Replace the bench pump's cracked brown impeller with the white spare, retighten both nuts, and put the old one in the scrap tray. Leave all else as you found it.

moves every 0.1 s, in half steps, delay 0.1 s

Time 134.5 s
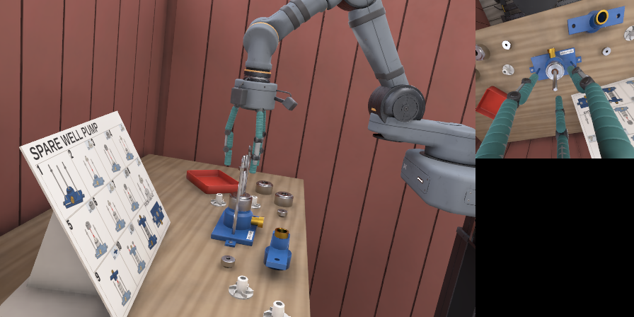C513 R511562493501600500537500407073e556451495

R500574500
R501564498
R501550498
R500536500
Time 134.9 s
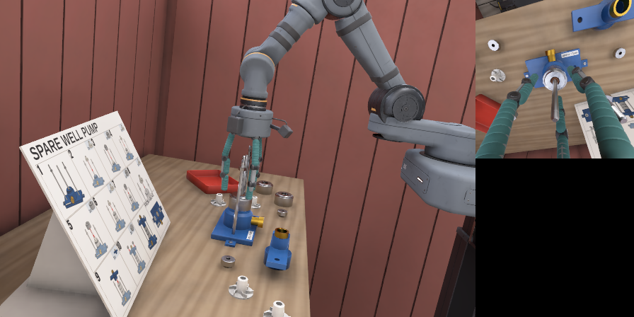C513 R511576493501600500537500407073e548457495

R500526500
R500514500
hold
hold
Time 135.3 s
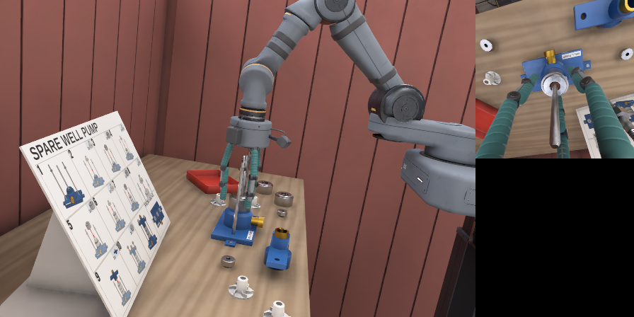C513 R511580493500600500537500407073e546459495

R500500500500500500479
R500500500
hold
hold
hold
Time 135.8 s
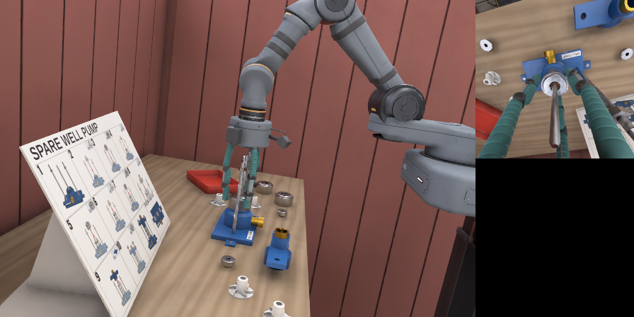C513 R511580493500600500537500407057e546459495

hold
hold
R500500500500500500495
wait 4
R500484500
R500466500
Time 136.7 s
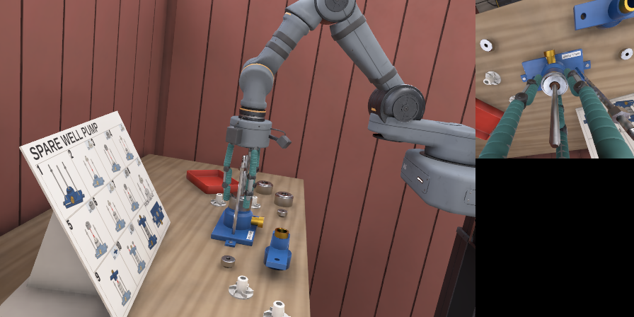C513 R511579493500600500537500407056e547458495

R500448500
R500434500
R500428500
R500428500500500500500
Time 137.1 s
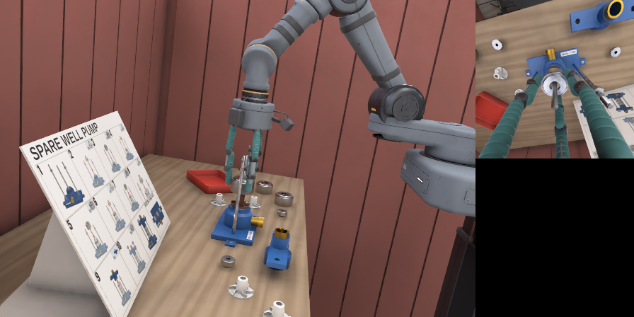C513 R511565493500600500537500407056e555452495

R500430500
R500430500
R500430500
R501430503
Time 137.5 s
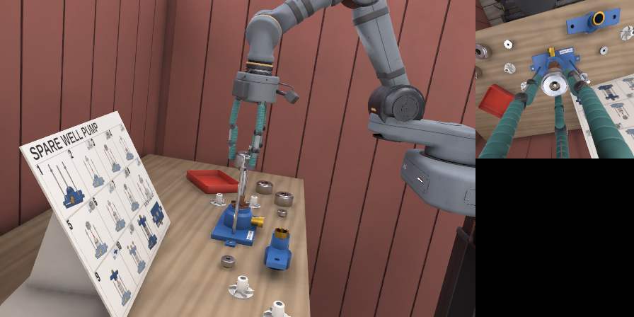C513 R511547493500600500537500407056e563447495

R508432520
R518438545
R528462573
R537488591
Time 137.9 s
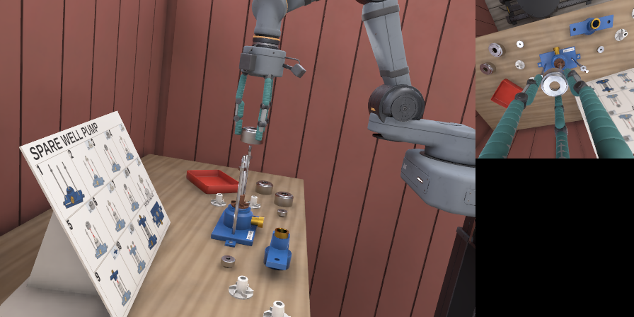C513 R515537502499600500537500407056e571444500

R539498599
R539500599
R539500596
R540500597
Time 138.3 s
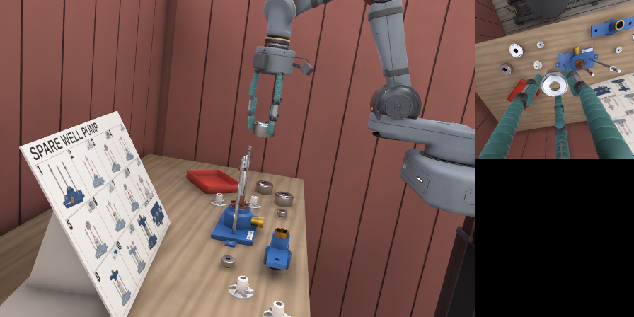C513 R525537527500600499537500407056e577443511

R539500599
R540502597
R540506597
R539508596
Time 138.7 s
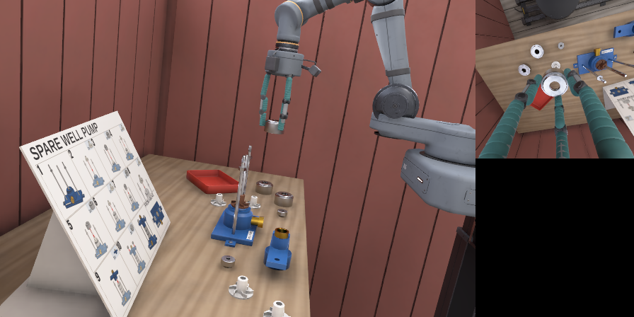C513 R533537546500600499537500407056e582443521

R539512596
R538516598
R539522596
R540528594
